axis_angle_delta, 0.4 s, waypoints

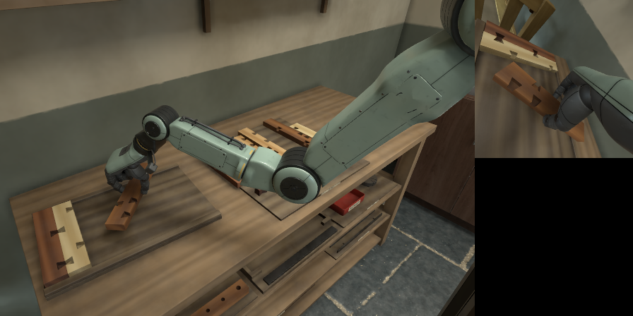R 718 261 86, 12 -13 -98, 78 63 1, 28, tips 19 23 148, 19 86 150, 8 54 76, -13 51 67. Base. Camera 38 557 649, 56 -61 -56, -74 -67 0

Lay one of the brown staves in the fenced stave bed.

position: 0.9 7.1 0.1; rotation: 0.03 0.00 1.00 24.6; gripper: 1.3; thumb: 0.1 2.4 -0.5; index: 0.3 -2.4 -0.6; middle: 0.0 0.0 0.0; ring: 0.0 -0.1 0.0
base: 0.0 0.0 0.0
